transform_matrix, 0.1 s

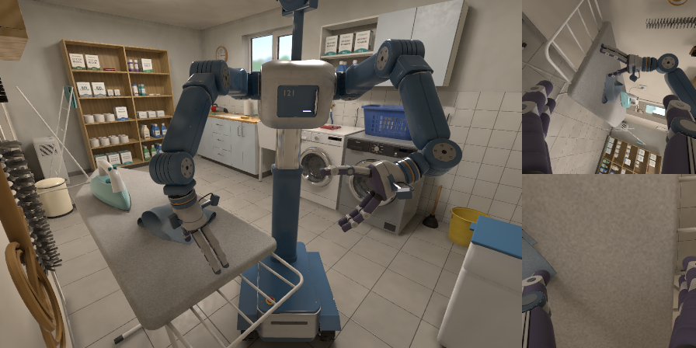R 644 -291 901, -10 16 -98, 73 68 3, 126, tips 0 -80 143, 12 89 139, -12 90 139. L 651 37 1052, 5 -91 -40, 1 -40 92, 126, tips 0 76 146, 12 -74 147, -12 -74 147. Camera 1152 -136 1296, -94 -1 -34, -1 100 0
right matrix: -0.673 0.732 -0.103 0.644 0.715 0.680 0.160 -0.291 0.187 0.034 -0.982 0.901; gripper: 0.126; thumb: 0.000 -0.080 0.143; index: 0.012 0.089 0.139; middle: -0.012 0.090 0.139
left matrix: 0.999 0.012 0.050 0.651 0.051 -0.403 -0.914 0.037 0.009 0.915 -0.403 1.052; gripper: 0.126; thumb: 0.000 0.076 0.146; index: 0.012 -0.074 0.147; middle: -0.012 -0.074 0.147

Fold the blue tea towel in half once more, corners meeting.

right matrix: -0.674 0.732 -0.099 0.645 0.716 0.680 0.159 -0.290 0.184 0.036 -0.982 0.896; thumb: 0.000 -0.079 0.143; middle: -0.012 0.089 0.139
left matrix: 0.999 0.013 0.050 0.651 0.051 -0.403 -0.914 0.037 0.009 0.915 -0.403 1.052; thumb: 0.000 0.075 0.145; index: 0.012 -0.073 0.147; middle: -0.012 -0.073 0.147
